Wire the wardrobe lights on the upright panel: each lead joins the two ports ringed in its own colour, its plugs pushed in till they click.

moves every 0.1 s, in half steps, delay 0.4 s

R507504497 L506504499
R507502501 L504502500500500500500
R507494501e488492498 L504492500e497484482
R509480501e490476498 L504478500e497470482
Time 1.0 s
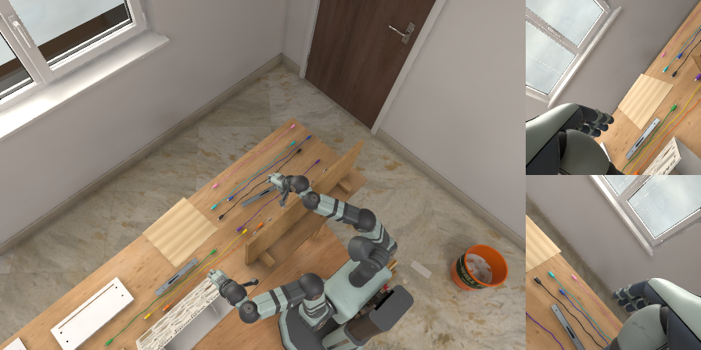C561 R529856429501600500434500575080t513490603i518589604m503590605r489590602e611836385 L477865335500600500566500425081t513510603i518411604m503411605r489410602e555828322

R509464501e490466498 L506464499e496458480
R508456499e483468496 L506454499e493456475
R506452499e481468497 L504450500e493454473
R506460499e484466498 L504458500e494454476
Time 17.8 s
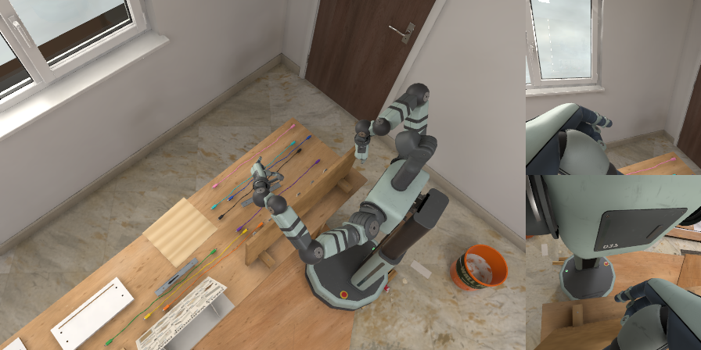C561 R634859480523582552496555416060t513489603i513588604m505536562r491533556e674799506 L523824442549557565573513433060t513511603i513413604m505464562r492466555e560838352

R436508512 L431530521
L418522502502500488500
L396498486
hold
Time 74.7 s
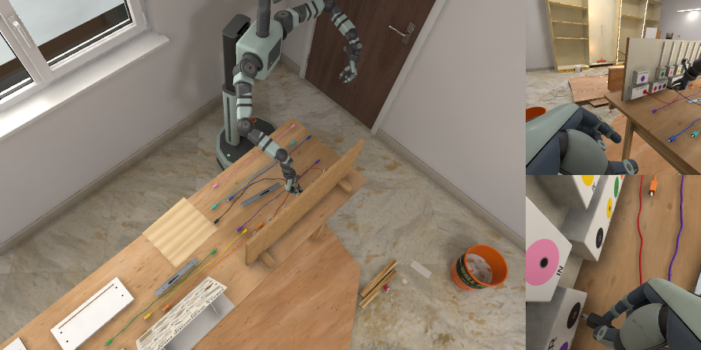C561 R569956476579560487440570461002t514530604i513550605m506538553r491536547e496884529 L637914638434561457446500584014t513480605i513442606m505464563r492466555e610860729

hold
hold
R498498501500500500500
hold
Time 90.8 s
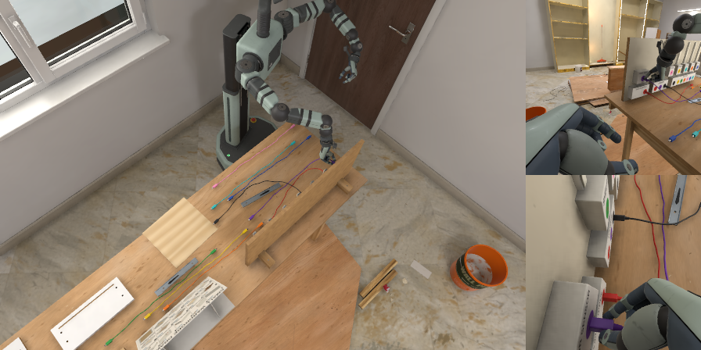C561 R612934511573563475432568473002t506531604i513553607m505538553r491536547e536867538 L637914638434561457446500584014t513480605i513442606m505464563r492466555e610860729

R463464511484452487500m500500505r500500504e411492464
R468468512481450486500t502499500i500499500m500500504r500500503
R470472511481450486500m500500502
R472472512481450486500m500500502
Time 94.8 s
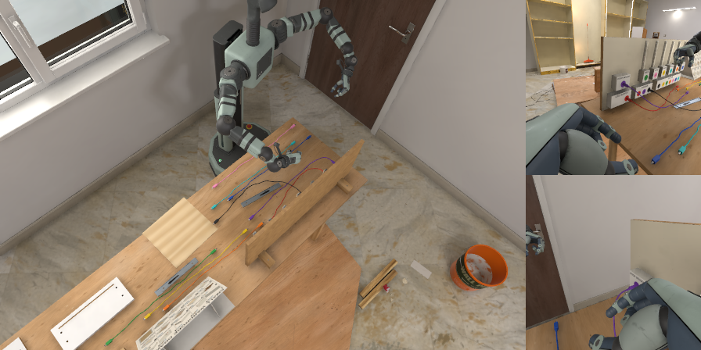C561 R549909502509561579599500488015t513520604i513559605m505537562r492534555e460860506 L617914603429561465456500590014t513480605i513442606m505464563r492466555e600860693

B492454469
B494463476
B496475484
B498487491
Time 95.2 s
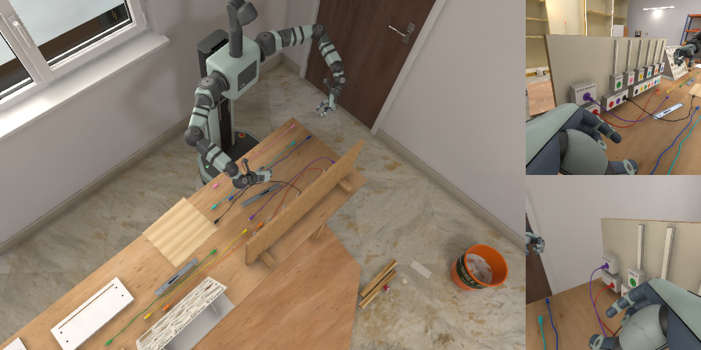C561 R514909478518561577597500477015t513520604i513559605m505537562r492534555e427860493 L593914571426562474467500594014t513480605i513442606m505464563r492466555e587860662

B500493495
B502489492
B503477485
B505464477
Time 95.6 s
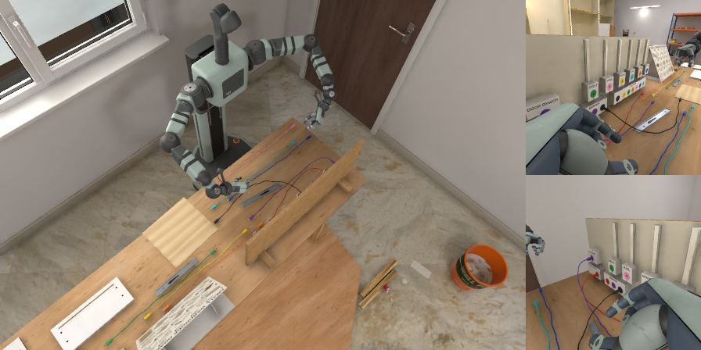C561 R493909467523561576596500471015t513520604i513559605m505537562r492534555e411860488 L578914554424562479473500596014t513480605i513442606m505464563r492466555e580860649

B506453470
B507446465
B507440462
B507437460
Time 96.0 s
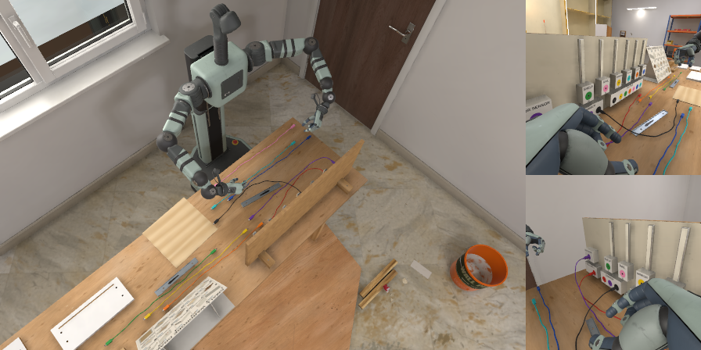C561 R487908463525562574595501468015t513520604i513559605m505537562r492534555e401860483 L575915547423561481476501597014t513480605i513442606m505464563r492466555e576860637

B507437459
B506440460
B506444463
B506451468
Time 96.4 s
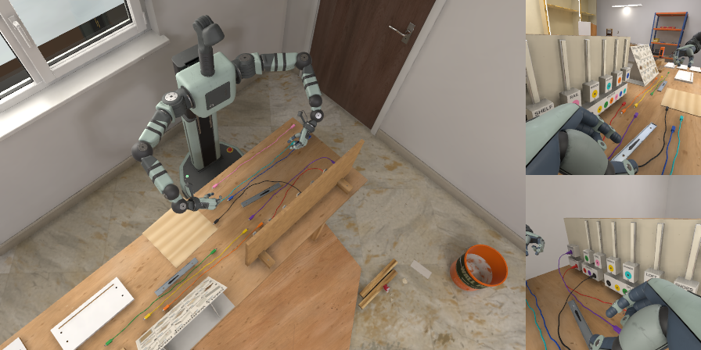C561 R454909441533561572591500458015t513520604i513559605m505537562r492534555e372860471 L550914516422561489487500599014t513480605i513442606m505464563r492466555e562860605

B505460474
B504470480
B503482488
hold
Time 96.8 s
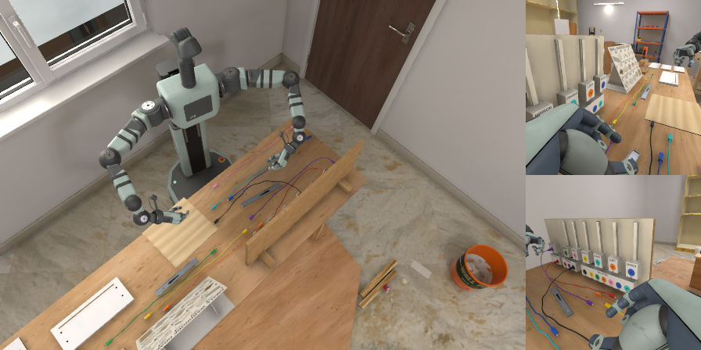C561 R419909424541561568585500448015t513520604i513559605m505537562r492534555e342860464 L522914487421562498498500600014t513480605i513442606m505464563r492466555e546860576

hold
hold
hold
hold
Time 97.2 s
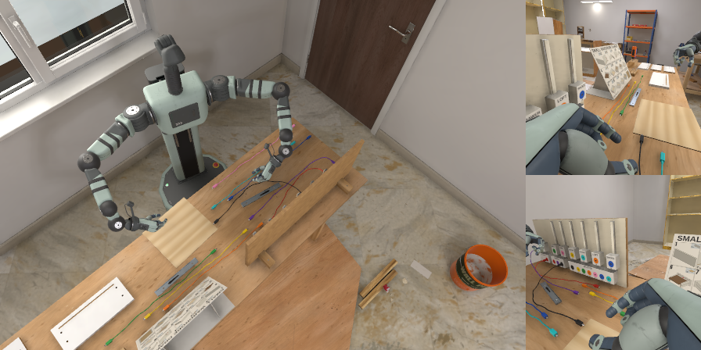C561 R402909417545561565583500444015t513520604i513559605m505537562r492534555e330860461 L509914475421562502503500600014t513480605i513442606m505464563r492466555e539860566

hold
hold
hold
hold
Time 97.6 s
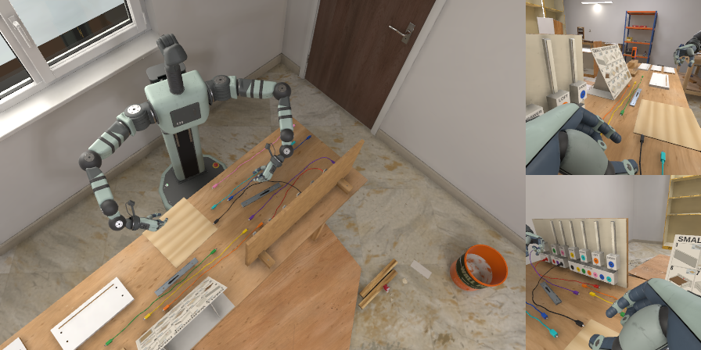C561 R404909418544562565583500444015t513520604i513559605m505537562r492534555e331860461 L511914476421561502503500600014t513480605i513442606m505464563r492466555e539860566

R502500504 L502502504
R499512503e506514498 L499512503e500514496
R498530501e506530498 L498528501e500530496
R498542501e504544498 L498542501e500544496
